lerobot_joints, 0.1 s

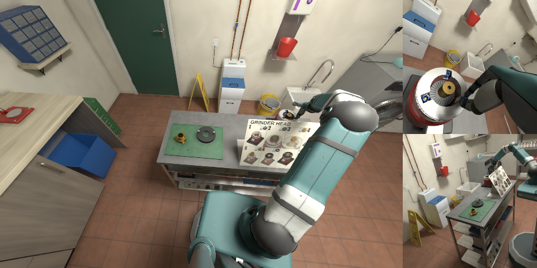R joints 21 48 76 19 0, 725 -236 164, 0 0 -100, 94 -35 0, 1, tips 15 35 124, 16 58 126, 6 44 68. Torso joints 705. Base. Camera 9 192 796, 55 15 -82, 27 -96 0
{"j1.pos": 20.8, "j2.pos": 47.7, "j3.pos": 76.1, "j4.pos": 19.1, "j5.pos": -0.1, "grip.pos": 1, "thumb_x.pos": 15.3, "thumb_y.pos": 34.7, "thumb_z.pos": 124.0, "index_x.pos": 16.1, "index_y.pos": 57.7, "index_z.pos": 126.3, "middle_x.pos": 6.2, "middle_y.pos": 44.3, "middle_z.pos": 67.6, "t1.pos": 705.1, "forward.pos": 0.0, "left.pos": 0.0, "turn_left.pos": 0.0}

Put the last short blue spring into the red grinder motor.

{"j1.pos": 20.8, "j2.pos": 48.2, "j3.pos": 76.2, "j4.pos": 18.5, "j5.pos": -0.1, "grip.pos": 0, "thumb_x.pos": 16.5, "thumb_y.pos": 40.3, "thumb_z.pos": 122.5, "index_x.pos": 16.0, "index_y.pos": 52.7, "index_z.pos": 124.3, "middle_x.pos": 6.2, "middle_y.pos": 44.3, "middle_z.pos": 67.2, "t1.pos": 705.1, "forward.pos": 0.0, "left.pos": 0.0, "turn_left.pos": 0.0}
